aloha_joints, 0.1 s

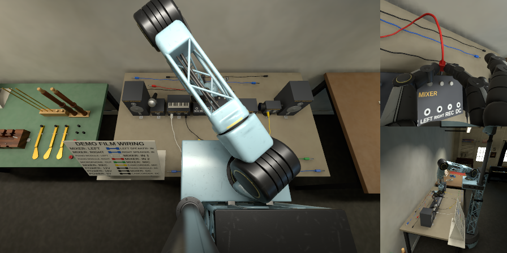R joints -38 70 -18 122 43 -41 75, 655 41 138, 63 -39 -67, -1 -87 50, 6, tips 0 -20 175, 30 94 176, 0 10 177, -30 95 176. Torso joints 788. Base. Head 0 69. Camera -4 204 1113, 36 0 -93, 0 -100 0
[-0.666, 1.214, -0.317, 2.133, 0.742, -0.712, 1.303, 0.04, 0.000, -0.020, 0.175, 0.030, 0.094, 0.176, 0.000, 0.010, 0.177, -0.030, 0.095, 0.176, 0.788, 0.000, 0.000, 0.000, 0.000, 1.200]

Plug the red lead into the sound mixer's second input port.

[-0.654, 1.209, -0.236, 2.205, 0.755, -0.878, 1.475, 0.00, 0.000, 0.009, 0.160, 0.030, 0.094, 0.177, 0.000, -0.031, 0.150, -0.030, 0.095, 0.176, 0.788, 0.000, 0.000, 0.000, 0.000, 1.198]
